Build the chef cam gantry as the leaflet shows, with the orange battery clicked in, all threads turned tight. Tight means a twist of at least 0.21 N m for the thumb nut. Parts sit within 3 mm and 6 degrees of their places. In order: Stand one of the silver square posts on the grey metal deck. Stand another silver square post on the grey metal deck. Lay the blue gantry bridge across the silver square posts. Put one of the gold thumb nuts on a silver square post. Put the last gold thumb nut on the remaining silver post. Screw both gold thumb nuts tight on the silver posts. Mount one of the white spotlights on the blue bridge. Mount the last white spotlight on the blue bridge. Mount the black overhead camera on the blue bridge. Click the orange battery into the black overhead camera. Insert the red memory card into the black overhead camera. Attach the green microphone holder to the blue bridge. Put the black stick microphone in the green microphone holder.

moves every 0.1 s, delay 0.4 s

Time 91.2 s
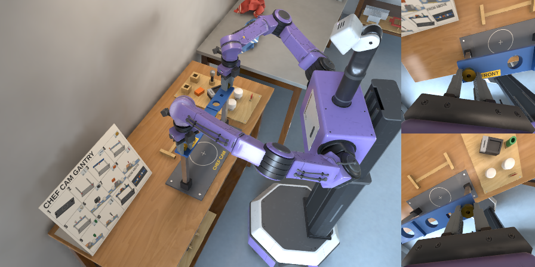C552 R535759521500600500581500558027e592718581 L491759437500600499589500545028e558704387

R500499499501575500500 L501500502500578500500
R500499499501570500500 L501500502500574500500
R499499500501563500500 L502500502500567500500
R499499500501551500500 L502500502500554500500
R500499500501538500500 L502500501500540500500
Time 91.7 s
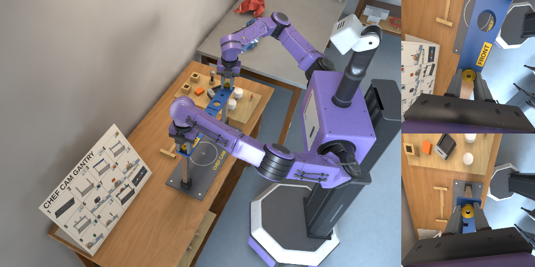C552 R535759521500600500593500464027e591721581 L490759436500600500584500446028e558705386

R500499499501523501500 L501500501500524499500
R500499499501512501500 L501500501500513499500
R500499500
R500499500
hold
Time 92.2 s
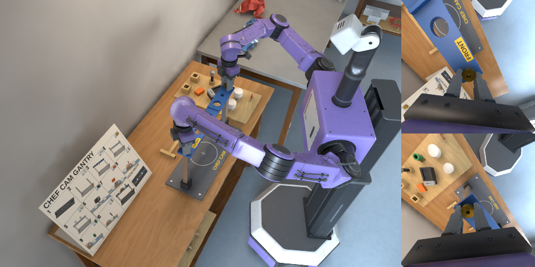C552 R535759521501600499555499416027e591722581 L491759437499600500534500406028e558705386

hold
R500499500501500501513 L501500500500499500511
hold
L501500500
R500500500500500500500
R500500500500497500500 L500500500500497500500
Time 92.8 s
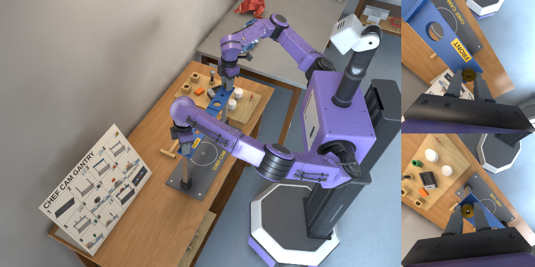C552 R535759521500600500549499413027e591723581 L490759437500600500526500404028e558705386

R500500500500483500500 L500500500500483500500
R500500500500466500500e500499500 L500500500500466500500
R501500500500446500500 L501500500500446500500
R500500500500432500500 L501500500500432500500
R500500500500424500500 L500500500500424500500e501497502
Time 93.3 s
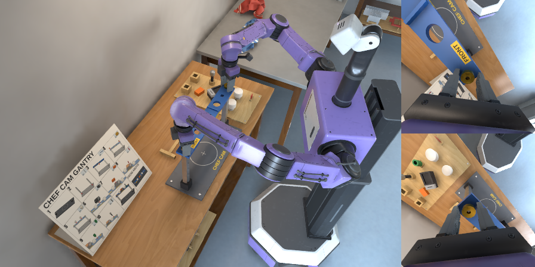C552 R535759521500600500549500413040e591722581 L491759437500600500527500404039e558705386

R500500500500420500500 L500500500500420500500
R500499500500418500500 L500499500500418500500
R500500500500417500500 L500500500500417500500
R500500500500417500500 L500500500500417500500
R500500500500417500500 L500500500500417500500
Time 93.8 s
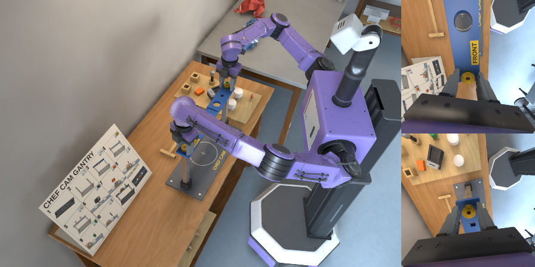C552 R535759521500600500595500470040e591720581 L491759437500600500586500448039e558704386

R500500500500417500500 L500500500500417501500
R501500500500417500500e502495499 L500499500500417501500
R501499500500417500500 L500499500500417501500
R501499500500417500500 L500499500500417500500
R500499500500417500500 L500500500500417500500
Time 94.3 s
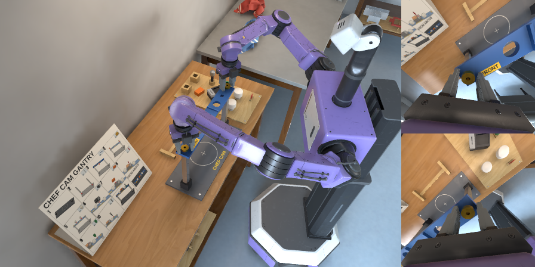C552 R535759521500600500579500561040e592717581 L491759437500600500591500541039e558704387

R500500500500417500500 L500500500500417500500
R500500500500417500500 L501501500500417500500e501497501
R500500500500417500500 L501500500500417500500
R500500500500417500500 L501500500500417500500
R500500500500417500500 L500500500500417500500
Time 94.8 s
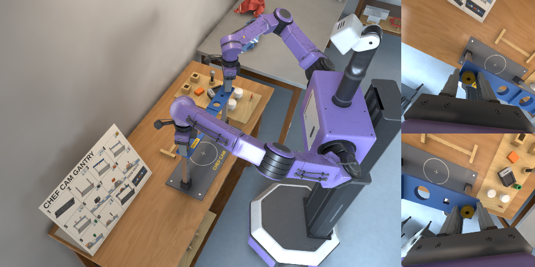C552 R535759521500600500473500596040e594714580 L491759437500600500496500600039e558704387

R500500500500417500500e501497499 L500500499500417500500
R500500500500417500500 L500500499500417500500
R500500500500417500500 L500500500500417500500
R500499500500419499500 L500500500500418500500
R500499500500424499500 L500499500500423500500
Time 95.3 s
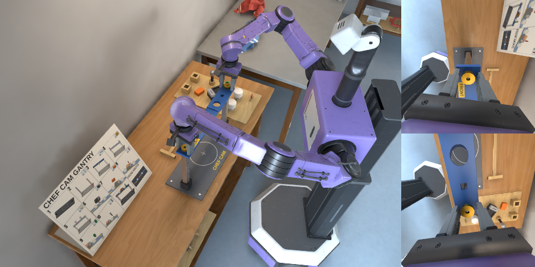C552 R535759521500600500402500521040e594711580 L491759437500600500410500544039e558703387

R500499500500431499500 L500499500500431500500
R500500500500444500500 L500499500500445500500
R500500500500459500500 L500500500500459500500
R500500500500475500500 L500500500500475500500
R500500500500487500460 L500500500500486500460
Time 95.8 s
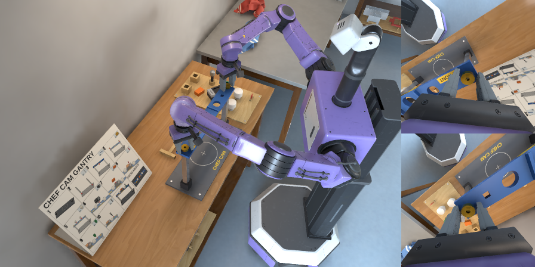C552 R535759521500600500433500426040e595710579 L491759437500600500417500444039e558703387

hold
hold
hold
R501500500500503500500 L501500500500503500500
R501500500500517500500 L501500500500517500500
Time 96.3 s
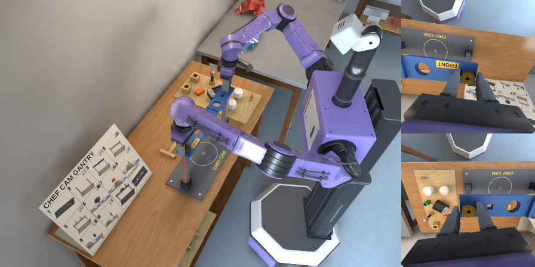C552 R535759521500600500471500404027e595709579 L491759437500600500450500414028e558703387

R500500500500534500500 L500500500500535500500
R500500500500554500500 L500500500500554500500
R500500500500568500500e497507502 L500500500500568500500
R500500500500576500500 L500500500500577500500
R500500500500580500500 L500500500500581500500
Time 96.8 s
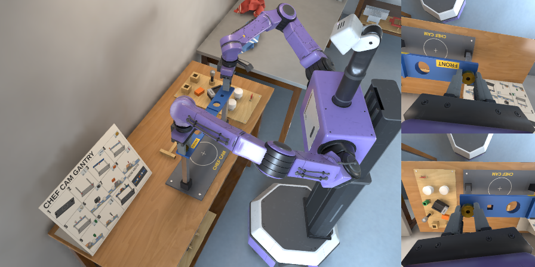C552 R535759521500600500469500405027e595709579 L491759437500600500448500414028e558703387

R500500500500582500500 L500500500500582500500
R500500500500583501500 L500500500500583500500
R500500500500583501500 L500500500500583500500
R500500500500583501500 L500500500500583500500
R500500500501583501500 L500500500500583500500
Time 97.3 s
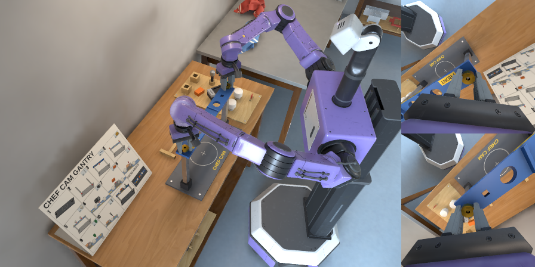C552 R535759521501600500409501458027e595711579 L491759437500600500402500480028e558703387

R499500500501583500500e497509502 L500500500500583500500
R499500500501583500500 L500500500500583500500
R499500500501583500500 L500500500500583500500
R500500500501583501500 L500500500500583500500
R500500500501583501500 L500500500500583500500
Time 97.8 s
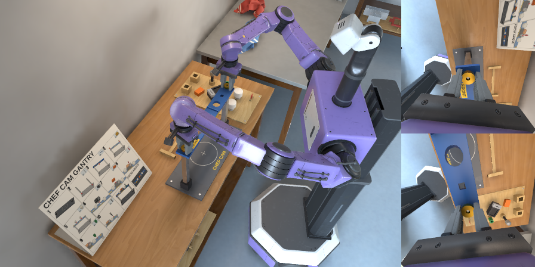C552 R535759521501600500420501560027e594712580 L491759437500600500436500577028e558704386

R500500501501583500500 L500500500500583500500
R500500501500583500500 L500500500500583500500
R500500501500583500500 L500500500500584500500
R500500500500583500500 L500500500500584500500
R500500500501583500500e496510501 L500500500500583500500
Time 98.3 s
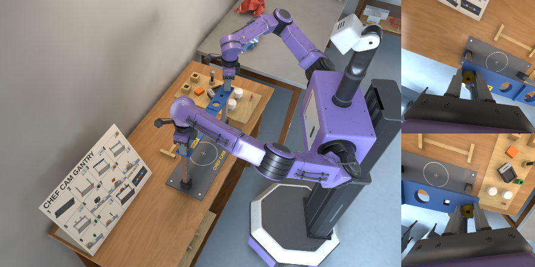C552 R535759521500600500514500599027e593716580 L491759437500600500537500593028e558704386

R500500500501583500500 L500500500500583500500
R500500500500583500500 L500500500500583500500
R500500500500582500500 L500500500500582500500
R500500500500577500500 L500500500500577500500
R500500500500569500500 L500500500500570500500
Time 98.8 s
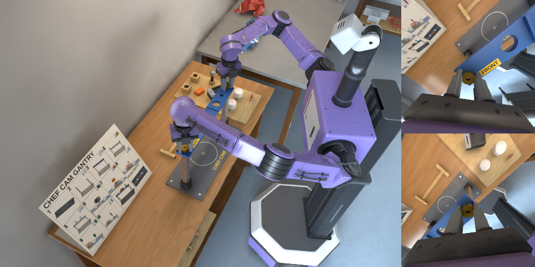C552 R535759521500600500594500534027e592718581 L491759437500600500599500510028e558704386

R500500500500556500500 L500500500500556500500
R500500500500541500500 L500500500500542500500
R500500500500526500500 L500500500500525500500
L500500500500513500500
hold
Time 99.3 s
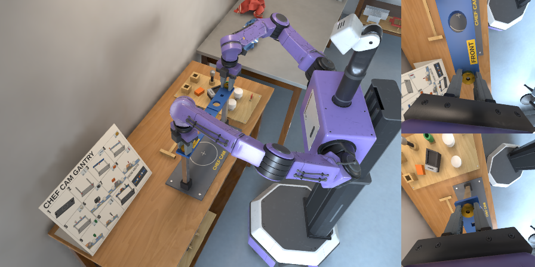C552 R535759521500600500572500431027e591722581 L491759437500600500553500415028e558704386

hold
hold
hold
R500500500500500500513 L500500500500500500511
hold
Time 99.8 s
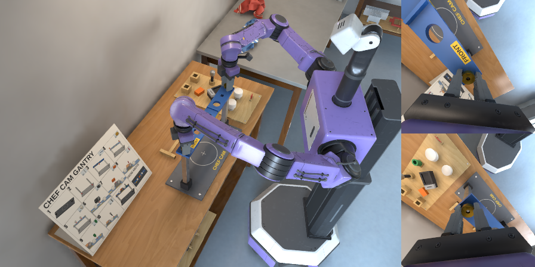C552 R535759521500600500549500413027e590723581 L491759437500600500527500404028e558704386

hold
hold
R500500500500497500500 L501500500500498500500
R500500500500483500500 L501500500500484500500
R500500500500466500500 L500500500500466500500
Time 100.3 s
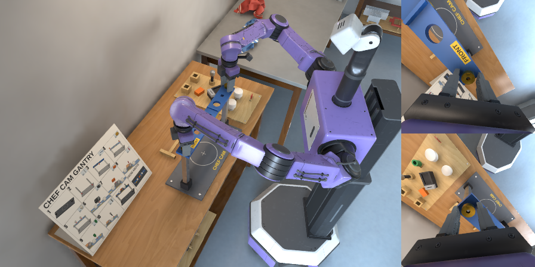C552 R535759521500600500549500413040e590723581 L491759437500600500527500404039e558705386

R500500500500446500500 L500500500500446500500
R500500500500432500500 L500500500500432500500
R500499500500423501500 L500500500500423500500
R501500500500419500500 L500499500500419500500e502497501
R501500500500418500500 L500499500500418500500
R501500500500418500500 L500499500500417500500
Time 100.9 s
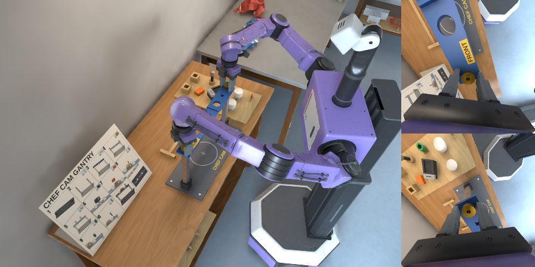C552 R535759521500600500582500443040e591721581 L491759437500600500565500424039e558705386

R500500500500417500500e502496500 L500500500500417500500
R500499500500417500500 L500500500500417500500
R500500500500417500500 L500500500500417500500
R500500500500417500500 L500500500500417500500
R500500500499417500500 L500500500500417500500
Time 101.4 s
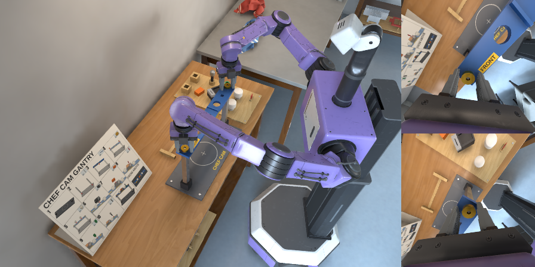C552 R535759521500600500594500533040e592718581 L491759437500600500600500509039e558704386

R500500500499417500500 L501500500499417500500
R500499500500417500500 L501500500499417500500
R500500500500417500500 L500500500499417500500
R500499500500417500500 L500500500500417500500
R500500500500417500500 L500500500500417500500
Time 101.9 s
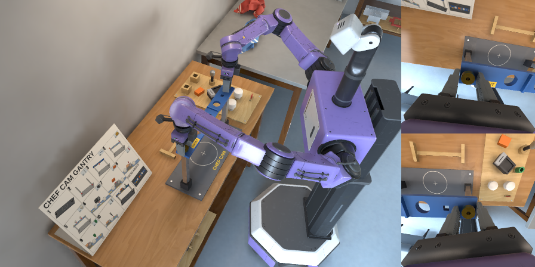C552 R535759521500600500504500600040e593715580 L491759437500600500529500596039e558704386

R500499500500417500500 L500500500500417500500
R500500500500417500500e502497500 L500500500500417500500
R500500500500418500500 L500500500500417500500e502496502
R500500500500417500500 L500500500500417500500
R500500500500417500500 L500499500500418500500
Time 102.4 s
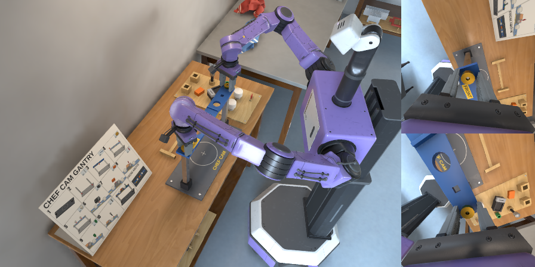C552 R535759521500600500420500560040e594713580 L491759437500600500437500578039e558704386

R500500500500418500500 L501500499500418500500
R501500500500423499500 L501499500500423500500
R500500500500431499500 L500500500500431500500
R500500500500445500500 L500500500500445500500
R500499500500459500500 L500500500500459500500
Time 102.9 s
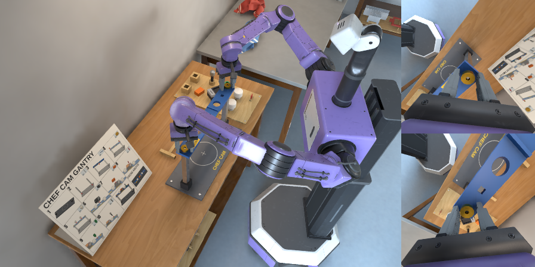C552 R535759521500600500414500449040e595711579 L491759437500600500404500471039e558703387

R500499500500475500500 L500500500500475500500
R501500500500487500460 L500500500500486500460
R500500500
L500500500
R500500500
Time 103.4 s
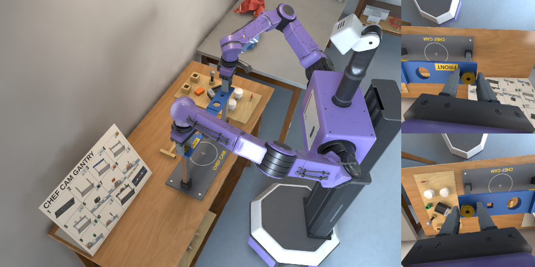C552 R535759521500600500466500406040e595709579 L491759437500600500444500417039e559703387

R500500500500503500500 L500500500500503500500
R500500500500517500500 L500500500500517500500
R500500500500534500500 L500500500500535500500
R500500500500554500500e498506502 L500500500500554500500
R500500500500568500500 L500500500500568500500
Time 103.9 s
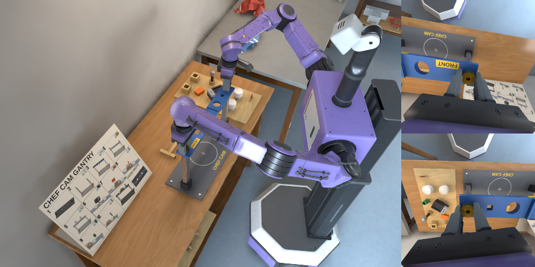C552 R535759521500600500473500404027e595709579 L491759437500600500451500413028e559703387

R500500500500576500500 L500500500500577500500
R500500500500580500500 L500500500500581500500
R500500500500582500500 L500500500500583500500
R500500500500583501500 L500500500500583500500
R500500500500583501500 L500500500500583500500
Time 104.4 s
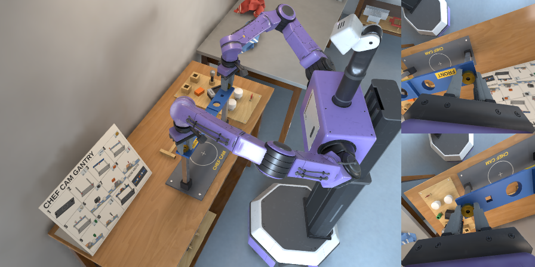C552 R535759521500600500420500440027e595710579 L491759437500600500408500461028e558703387

R500500500500583501500 L500500500500583500500
R500500500500583501500e497509502 L500500500500583500500
R499500500501583501500 L500500500500583500500
R499500500501583500500 L500500500500583500500
R499500500501583500500 L500500500500583500500
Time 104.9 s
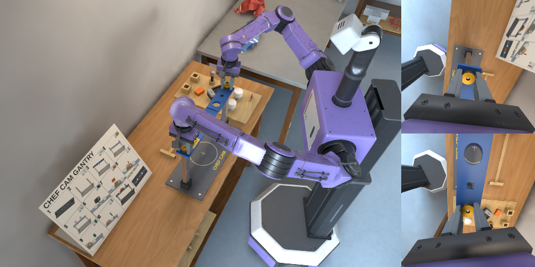C552 R535759521501600500405501531027e594712580 L491759437500600500415500553028e558703387

R500500500501583500500 L500500500500583500500
R500500500501583500500 L500500500500583500500
R500500500501583500500 L500500500500584500500
R500500501501583500500 L500500500500584500500
R500500501501583500500e497511502 L500500500500584500500
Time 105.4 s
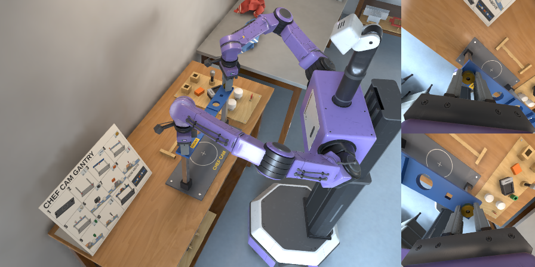C552 R535759521501600499482501598027e593714580 L491759437500600500507500600028e558704387

R500500501501583500500 L500500500500583500500
R500500500501583500500 L500500500500583500500
R500500500501583500500 L500500500500583500500
R500500500500583500500 L500500500500583500500
R500500500500582500500 L500500500500582500500
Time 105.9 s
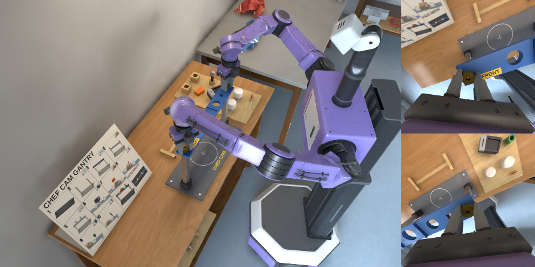C552 R535759521500600500578500562027e593717581 L491759437500600500592500540028e558704386

R500500500500577500500 L500500500500577500500
R500500500500569500500 L500500500500570500500
R500500500500556500500 L500500500500556500500
R501500500500541500500 L500500500500542500500
R500500500500526501500 L500500500500525500500
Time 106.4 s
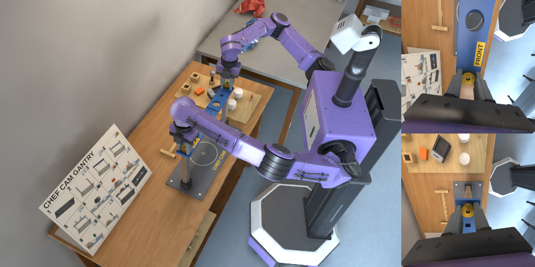C552 R535759521500600500592500461027e591721581 L491759437500600500579500439028e558704386

L500500500500513500500
hold
hold
hold
hold
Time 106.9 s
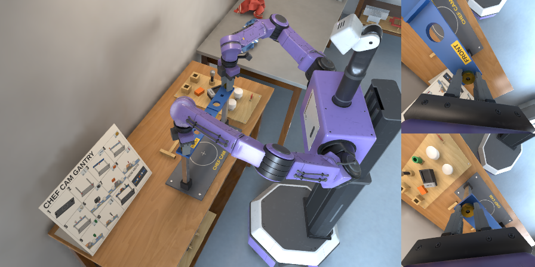C552 R535759521500600500552500414027e590723581 L491759437500600500528500404028e558705386

R500500500500500500513 L500500500500500500511
hold
hold
hold
R501500500500497500500 L501500500500498500500
R500500500500483500500 L501500500500486500500
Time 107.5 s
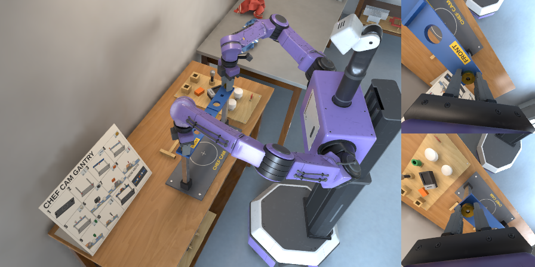C552 R535759521500600500549500413040e591723581 L491759437500600500525500403039e558705386

R500500500500466500500 L500500500500471500500
R500500500500446500500 L500499500500454500500
R500500500500432500500 L500499500500442500500
R500500500500423500500 L500500500500434500500
R500500500500420500500 L500500500500431500500
R500499500500418501500 L500500500500430500500
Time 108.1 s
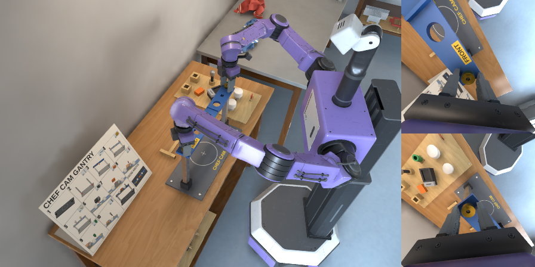C552 R535759521500600500565500424040e591722581 L491759437500600500540500409039e558705386

R500499500500418501500e503494500 L500500500500429500500e502497501
R501499500500417500500 L500500500500429500500
R501500500500417500500 L501499500500429500500
R500500500500417500500 L500499500500429500500
R500500500500417500500 L500500500500429500500
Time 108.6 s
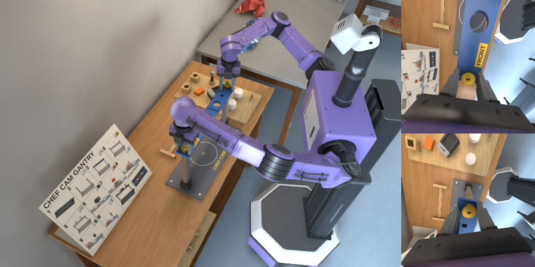C552 R535759521500600500600500502040e592719581 L491759437500600500592500461039e558705386

R500499500500417500500 L500500500500429500500
R500500500500417500500 L500500500500429500500
R500500500500417500500 L500500500500429500500
R500500500500417500500 L500500500500429500500
R501500500500417500500e502497500 L500500500500429500500
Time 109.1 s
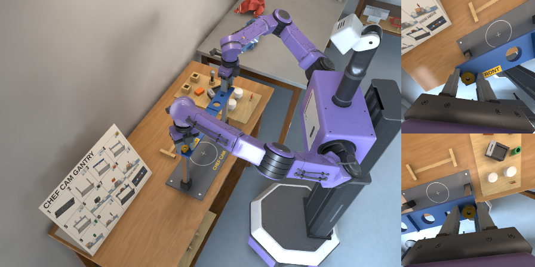C552 R535759521500600500536500593040e593715580 L491759437500600500581500558039e558704387

R500500500500417500500 L500500500500429500500
R500500500500417500500 L501500500500429500500
R500500500500417500500 L501500500499429500500
R500499500500417500500 L500500500499429500500
R500499500500417500500 L500500499499429500500
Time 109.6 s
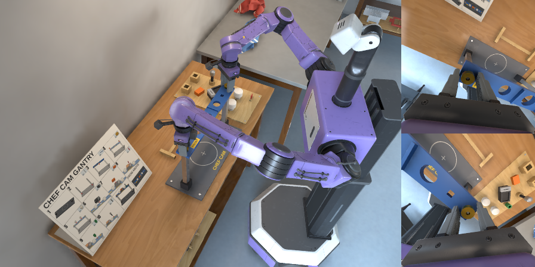C552 R535759521500600500443500582040e594713580 L491759437500600500512500599039e558704386

R500500500500417500500 L500499500500429500500
R500500500500418499500 L500500500500430500500
R500500500500423499500 L500499500500434500500
R500500500500431499500 L500500500500441500500
R500500500500445500500 L500500500500452500500e502497501
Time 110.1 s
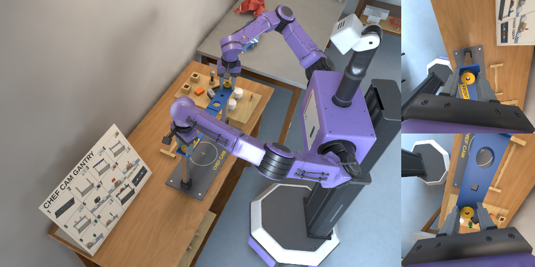C552 R535759521499600500401500489040e595711580 L491759437500600500428500569039e558704387

R500500500500459500500 L500500500500465500500
R501500500500475500500 L501500500500478500500
R501500500500487500460 L501500500500489500460
hold
hold
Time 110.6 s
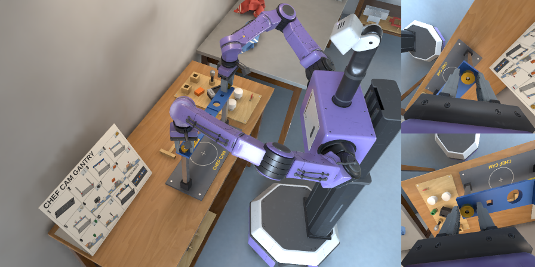C552 R535759521500600500453500412040e595709579 L491759437500600500400500494039e558704386

L500500500
R500499500500503500500 L500500500500502500500
R500499500500517500500e498504501 L500500500500515500500
R500500500500534500500 L500500500500531500500
R500500500500554500500 L500500500500550500500
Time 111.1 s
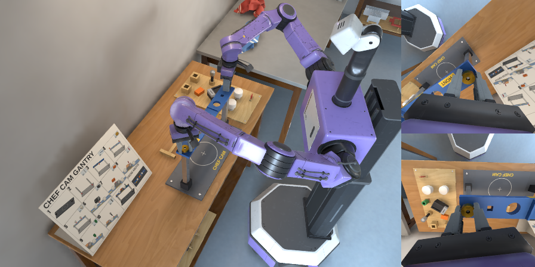C552 R535759521500600500473500404027e595709579 L491759437500600500403500475028e558703387

R500500500500568500500 L500500500500563500500
R500500500500577500500 L500500500500570500500
R500500500500581500500 L500500500500574500500
R500500500500583501500 L500500500500575500500
R500500500500583501500 L500500499500576500500
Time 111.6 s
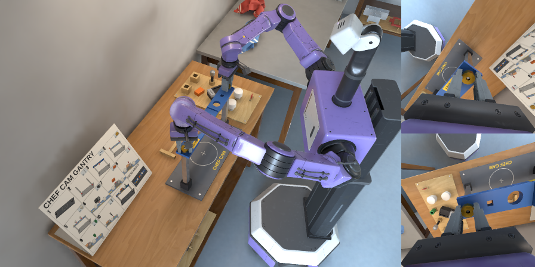C552 R535759521500600500441500419027e595710579 L491759437500600500400500507028e558703387

R500500500500584501500e498508502 L500500500500576500500
R500500500500584501500 L500500500500576500500
R499500500501584501500 L500500500500576500500
R499500500501583500500 L500500500500576500500
R499500500501583500500 L500500500500576500500
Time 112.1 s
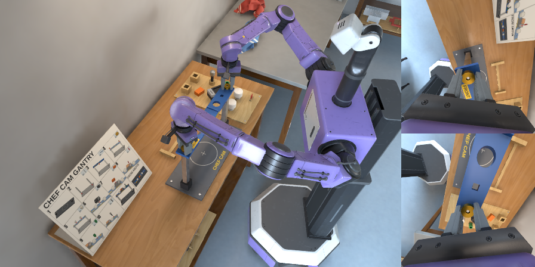C552 R535760521501600500401501510027e594711580 L491759437500600500448500586028e558704387

R500500500501583500500 L500500500500576500500
R500500500501584500500e497509502 L500500500500576500500
R500500500501584500500 L500500500500576500500
R500500501501584500500 L500500500500576500500
R500500501501584500500 L500500500500577500500
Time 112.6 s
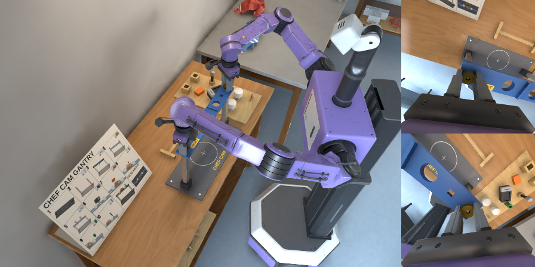C552 R535760521501600499463501593027e594714580 L491759437500600500543500590028e558704386

R500500501501584500500 L500500500500577500500
R500500500501584500500 L500500500500576500500
R500500500501583500500 L500500500500576500500
R500500500500582500500 L500500500500575500500
R500500500500577500500 L500500500500571500500
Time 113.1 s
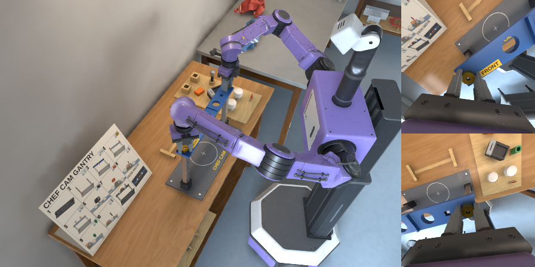C552 R535760521500600500565500576027e593717581 L491759437500600500599500514028e558704386

R500500500500570500500e497510501 L500500500500564500500
R500500500500556500500 L500500500500551500500
R500500500500542500500 L500500500500538500500
R500500500500526500500 L500500500500523500500
hold
